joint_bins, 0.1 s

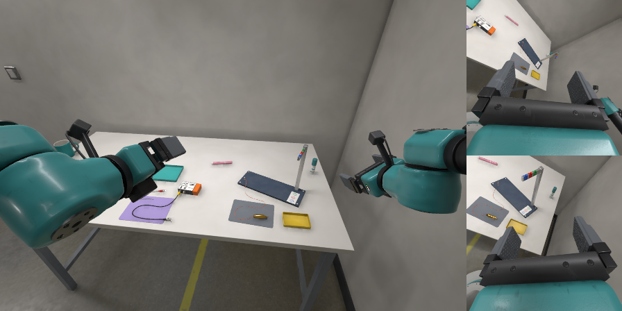R joints 18 -10 123 68 1 60, 453 -446 1170, 88 -12 -45, 10 -89 44, 94. L joints -25 -9 124 127 -3 77, 424 70 1286, 83 -47 -31, -18 -74 64, 94. Camera 58 -15 1522, 83 -15 -54, -17 -98 0

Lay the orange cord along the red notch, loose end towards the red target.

124 137 126 155 122 93 255 128 128 128 128 128 128 255
